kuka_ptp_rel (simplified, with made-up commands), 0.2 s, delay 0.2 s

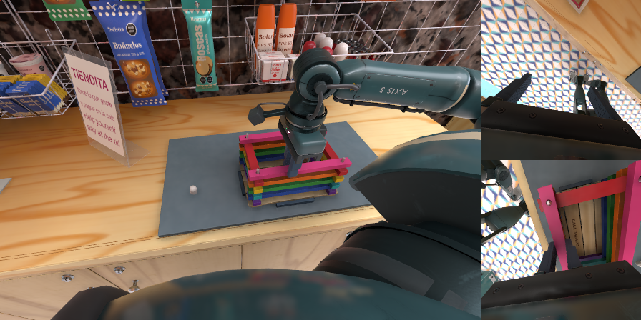R joints 71 85 -65 138 -88 95 -13, 294 -311 132, 1 0 -100, 91 -41 1, 19. L joints -18 128 27 86 125 -96 13, 420 419 337, 0 0 -100, 0 -100 0, 110. Torso joints 398. Base. Head -34 46. Camera 97 -45 474, 58 -39 -71, -56 -83 0

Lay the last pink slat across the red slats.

R: GRIP(33.8)
